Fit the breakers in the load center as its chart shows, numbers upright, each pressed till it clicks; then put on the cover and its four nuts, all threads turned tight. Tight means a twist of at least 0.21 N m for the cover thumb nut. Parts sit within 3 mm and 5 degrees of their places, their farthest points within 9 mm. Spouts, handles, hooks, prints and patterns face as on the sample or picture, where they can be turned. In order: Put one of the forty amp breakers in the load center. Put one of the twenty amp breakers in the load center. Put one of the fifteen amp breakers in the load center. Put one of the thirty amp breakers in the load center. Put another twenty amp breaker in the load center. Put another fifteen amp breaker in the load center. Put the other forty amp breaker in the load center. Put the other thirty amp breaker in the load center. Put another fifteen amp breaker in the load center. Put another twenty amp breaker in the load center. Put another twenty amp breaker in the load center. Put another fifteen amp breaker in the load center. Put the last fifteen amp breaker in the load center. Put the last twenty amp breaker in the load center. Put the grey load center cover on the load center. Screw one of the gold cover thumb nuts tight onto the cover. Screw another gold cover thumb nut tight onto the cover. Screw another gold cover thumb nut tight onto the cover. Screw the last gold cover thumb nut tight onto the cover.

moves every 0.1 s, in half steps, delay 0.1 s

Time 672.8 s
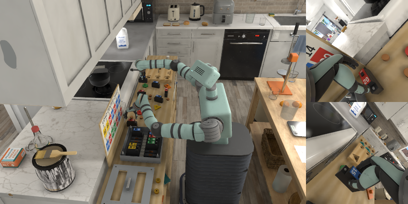C536 R462756699500600500520500598020t513523604i517555605m503555605e532709661 L445771581499600500599501485061t513497604i518424605m504424605e495734507

L502530496502500499500i500505500m500505500
R502494492500498500500 L502520496t500495500i500505500m500505500
R502494473500488500500 L503510498t500495500i500505500m500505500
R501496450500474500500 L503502498t500495500i500505500m500505500
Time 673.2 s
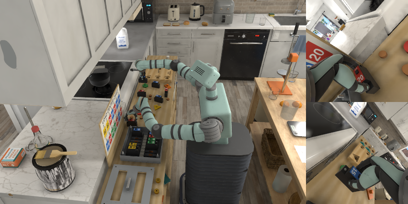C536 R462756699500600500519500598020t513523604i517555605m503555605e532708661 L445777581500600500599500485050t513492604i518430605m504429605e496738507

R500496417500456500500e532486517 Lt500495500i500501500m500505500
R497494393500442500500e534484516 L502498496t500496500i500502500m500501500
R495494380500436500500e526486512 Lt501488499i500507499m500502499
R493496377500434500500 L502494496t501480497i500512498m500505499
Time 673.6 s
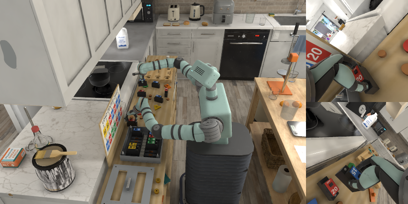C536 R462756686500600500494500600020t513523604i517555605m503555605e540705665 L445778581500600500599500485045t513490604i518432605m504433605e496738507

R493498377498434501500 L502476496t501479496i500513498m500506498
R495498376497434499500 L502452499t501479496i500514498m500508499
R495496376499432498500 L502426499
R495494376498432501500 L505412492
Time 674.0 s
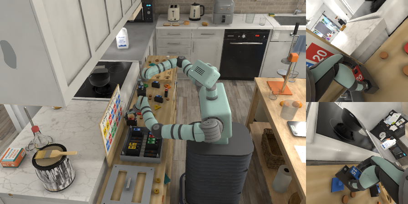C536 R460756656499600501441499581020t513523604i517555605m503555605e543704667 L444773581500600500599500485043t513488604i518433605m504432605e495736507

R495496376498432501500 L511420469i499514498
R495496376499434498500t501518494 L520438442e480484446
R494496374499434498500 L527464415
R494496374498432501500 L532486393500498500500
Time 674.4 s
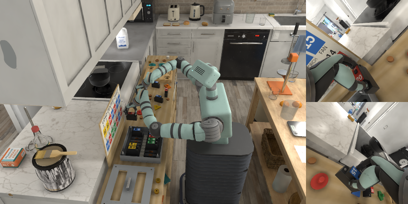C536 R459756629500600501409499541020t513523604i517555605m503555605e539706665 L447757575499600501599501485043t513488604i518433605m504433605e492730501

R494496374498432501500 L534496384
R495496376497432499500e453514470 L536498385499498498500
R495494376497432499500 L536498385498496497500
R494494378498434501500 L536498385
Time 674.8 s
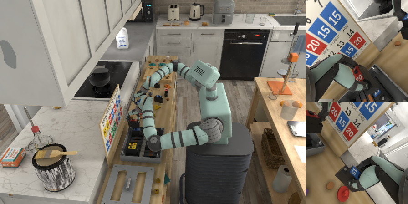C536 R457756605500600500400500498020t513523604i517555605m503555605e530709660 L452755554499600501599502486043t513488605i518433605m504433605e491734477

R493496377498434501500 L535498386499498498500
R492496375498432501500 L534498384
R495496376498432501500 L535498383499498498500e547502395
R495496376498432501500 L536498385499496498500e556502398
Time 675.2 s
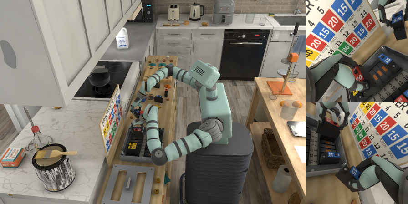C536 R456756575500600500418500443020t513523604i517555605m503555605e518714649 L461755526499600501599501488043t513488605i518433605m504433605e497734452

R493496377498434501500 L537498387e568496401
R494496378498434501500 L536498388498498497500e579490403
R496498382500436500500 L534498389e589486409
R497504391500440500500 L534498396499498498500e594482420
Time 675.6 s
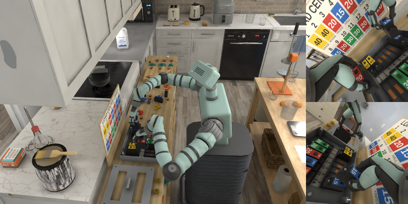C536 R454756551501600500451500413020t513523604i517555605m503555605e505719628 L468755504499600501599501489043t513488605i518433605m504433605e513733429

R499522427498460501500 L529498418
R502542470498482501500 L519498443
R501550497498494501500 L510496475497498499500
R500548504
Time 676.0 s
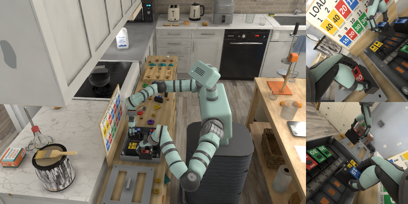C536 R454762530501600500487500401020t513523604i517555605m503555605e500725610 L474756482500600501599500490043t513488605i518433605m504433605e531729415

R502546503
R503538501
R503518501
R504504502
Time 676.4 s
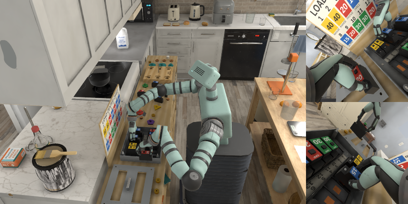C536 R453773530501600499487499401020t513523604i517555605m503555605e501731609 L474755482500600500600500491043t513488605i518433605m504433605e532728415

L504496502
hold
hold
hold
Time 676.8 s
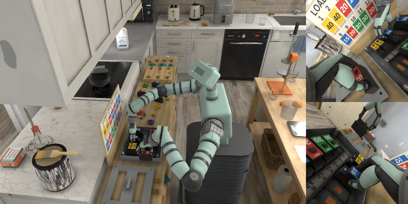C536 R453774530501600500487500401020t513523604i517555605m503555605e501732609 L474756481500600500600500491043t513488605i518433605m504433605e532728415

R504494502
R506494506 L503496505
R506496506
hold
hold
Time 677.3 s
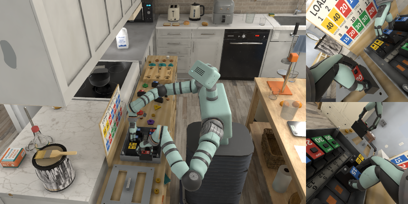C536 R454773531501600499487500401020t513523604i517555605m503555605e502732610 L474756482500600500600500491043t513488605i518433605m504433605e531728415

hold
R503498501
R502498499497498499500
R503500501
R504502502500500500500t500518495
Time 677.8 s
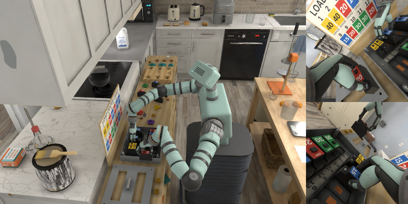C536 R454774531501600498488499401020t513523604i517555605m503555605e502733610 L474756482500600500600500491043t513488605i518433605m504433605e531728415

R504504502
R503504501
R503506501
R504508502
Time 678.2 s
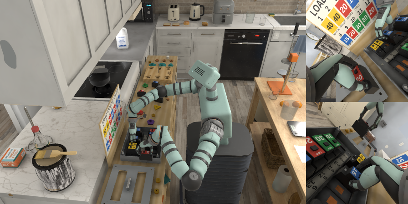C536 R454775531501600499488499401020t511522604i517554605m503555605e502733609 L474756482500600500600500491043t513488605i518433605m504433605e531728415

R504508502
hold
hold
R502502503t503524491i500484494m501492496
